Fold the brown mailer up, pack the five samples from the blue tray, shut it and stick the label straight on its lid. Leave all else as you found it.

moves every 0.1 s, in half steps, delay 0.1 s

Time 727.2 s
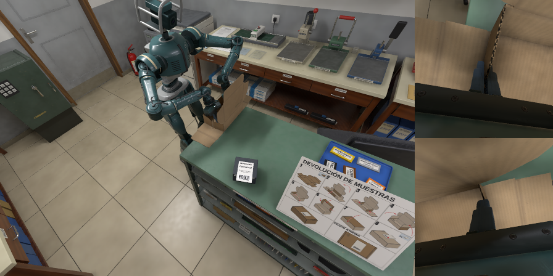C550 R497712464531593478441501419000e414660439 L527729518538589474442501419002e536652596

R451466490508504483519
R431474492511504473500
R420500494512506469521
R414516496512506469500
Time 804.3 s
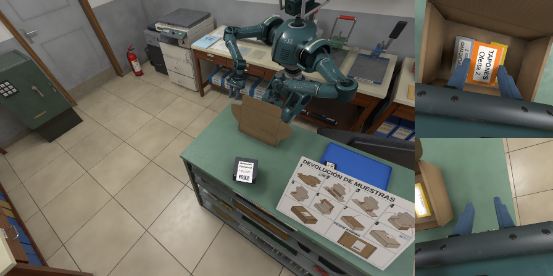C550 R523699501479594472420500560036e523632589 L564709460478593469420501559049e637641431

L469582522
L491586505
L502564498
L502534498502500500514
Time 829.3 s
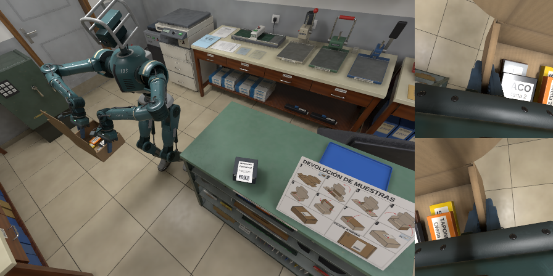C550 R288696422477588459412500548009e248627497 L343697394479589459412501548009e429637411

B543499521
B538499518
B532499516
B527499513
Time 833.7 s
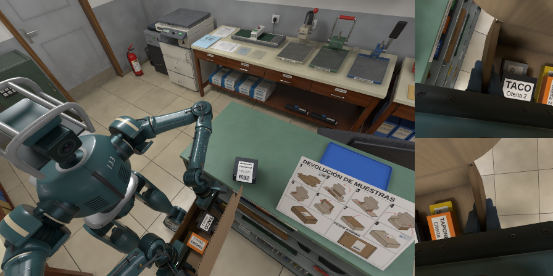C550 R473696265542588478454500411009e401627222 L500697321542589480455501411009e482637406

B505498506
B502499504
B502499509
B504498517
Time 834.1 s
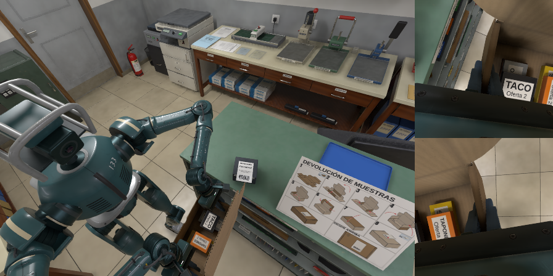C550 R475696266542588479456500410009e405627222 L500697322542588480456501410009e482637407

B506496525
B508495532
B510495539
B512494545
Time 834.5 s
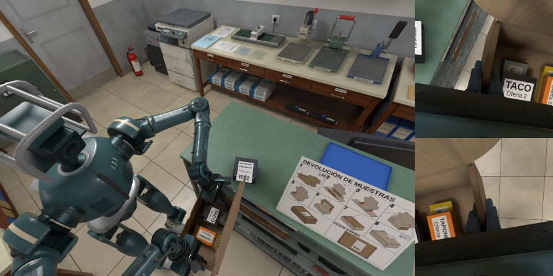C550 R484696274544588484466500406009e418627223 L504697332544588485466501406009e477637414

B513493551
B515492557
B516492563
B517492568
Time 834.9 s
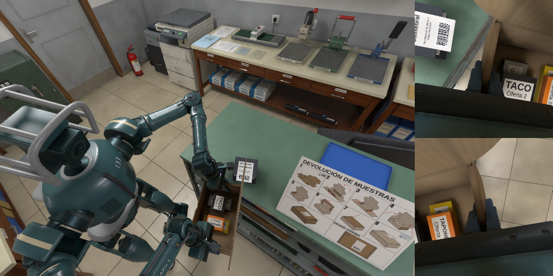C550 R499696289547588492483500401009e441627226 L507697350546589493483501401009e467637425

B518491572
B519491576
B520490579
B521490581
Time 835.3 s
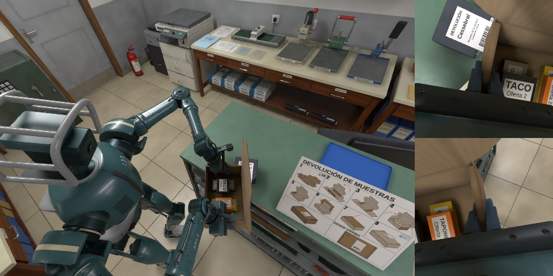C550 R511696310547588501503500400009e469627238 L507697371547588502503501400009e451637437

B522490583
B522490585
B522490585
B521489585
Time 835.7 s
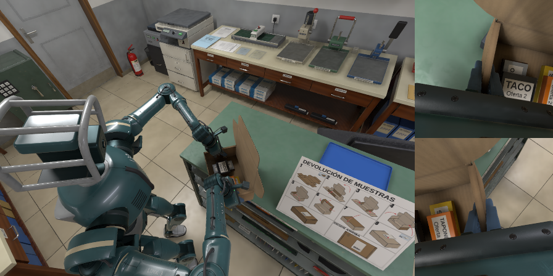C550 R521696341545588514531500405009e498627258 L500697399544589515531501405009e431637446

B521489584
B521490583
B521491580
B520491577
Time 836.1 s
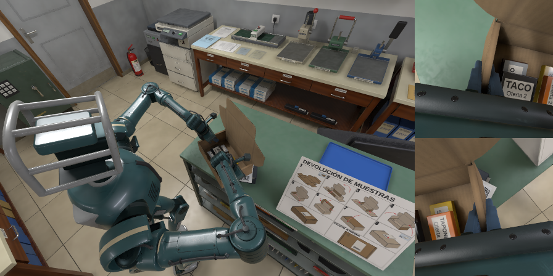C550 R522696367541588524550500414009e520627284 L490697419540589524551501414009e409637450

B519491574
B517491571
B516491566
B515492560
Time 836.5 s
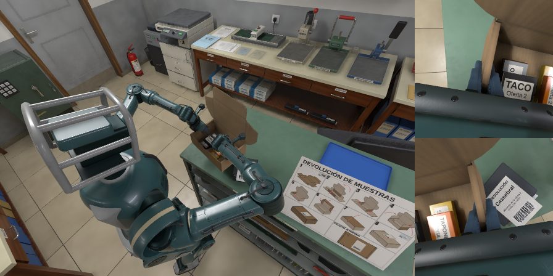C550 R518696391535588532568500426009e534627310 L475697435534589532568501426009e389637449

B514493554
B512494549
B511494543
B509495536
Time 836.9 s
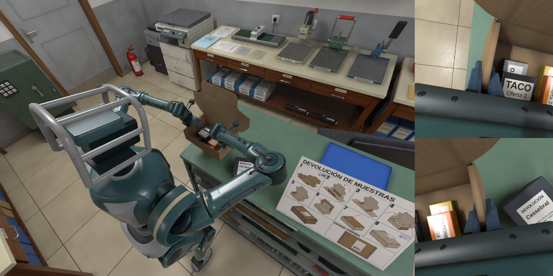C550 R511696409529588537579500438009e540627330 L462697446528588537579501438009e376637445

B507496528
B505497521
B503498514
hold
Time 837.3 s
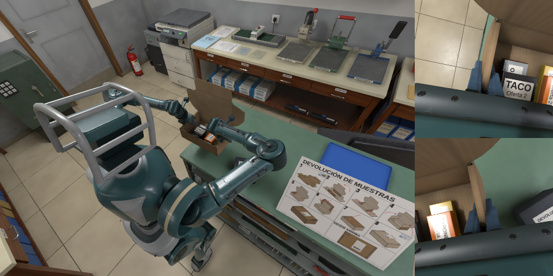C550 R509696415527588538582500443009e542627339 L458697449526589539582501443009e371637443

hold
hold
hold
hold
R513500512 L514500514500500500500
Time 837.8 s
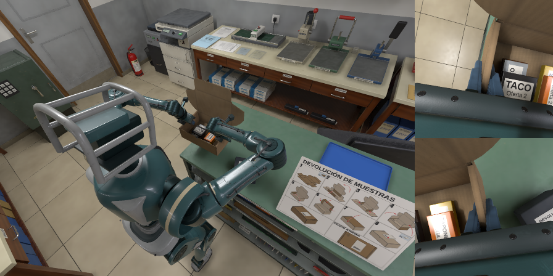C550 R508696415527588539582500443009e542627339 L457697449526589539582501443009e371637443

R527506523500502500500 L529504528500502500500
R536530535 L540528539
R538556537500502500500 L539554541500502500500
R529576528e494538519 L532576532500502498500
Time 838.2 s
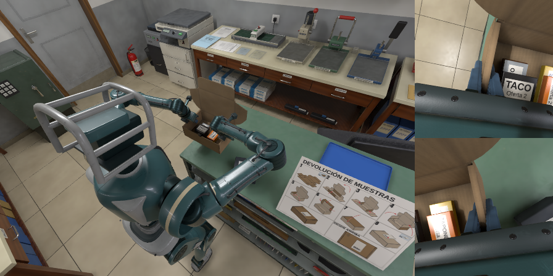C550 R515703421527588538581500442009e542632341 L465703456526589538581501442009e377641444

R520584519500502498500 L523584523e530536500
R511572511 L512572514
R505554507 L507552509
R502538502 L504538502
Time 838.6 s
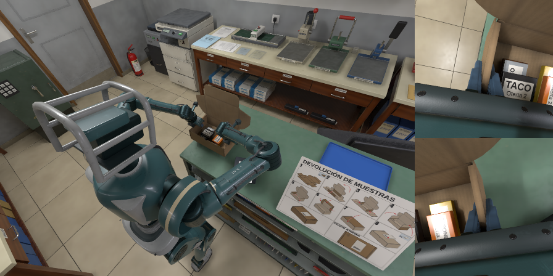C550 R519718424528588538581500441009e540639345 L468719459527589538581501441009e382647444

R500528500 L500528502
R498524500 L498522500500500500500
R500520500500500500521 L500520500500500500521
R500512500 L500512500
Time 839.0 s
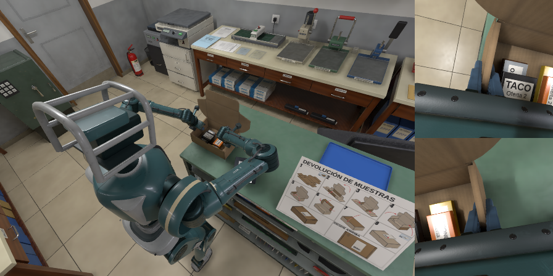C550 R519723425528588538581500441013e539643345 L469724459527588538581501441012e383650443

hold
hold
hold
hold
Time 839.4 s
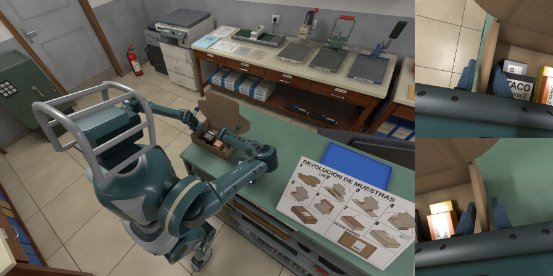C550 R519724425528588538581500441030e539643345 L468724459527589538581501441030e383651443

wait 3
R500498498
hold
R500500500
hold
hold
R486460482 L488460482
